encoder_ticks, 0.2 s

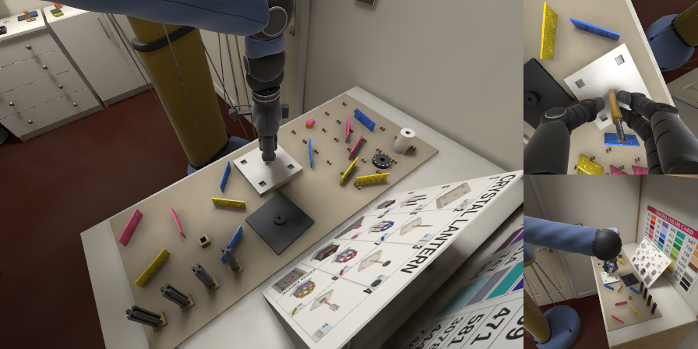R joints 83 51 -107 108 -70 -8 17, 657 -315 973, -5 3 -100, -61 79 6, 16, tips 0 -20 176, 15 19 178, -15 18 178. Torso joints 935. Base. Camera 952 -676 1472, -41 45 -79, 80 60 -7
2993,2631,832,3273,1247,1962,2246,16,0,-20,176,15,19,178,-15,18,178,935,0,0,2048

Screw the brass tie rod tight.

3006,2613,812,3274,1239,1959,1969,16,0,-20,176,15,19,178,-15,18,178,935,0,0,2048
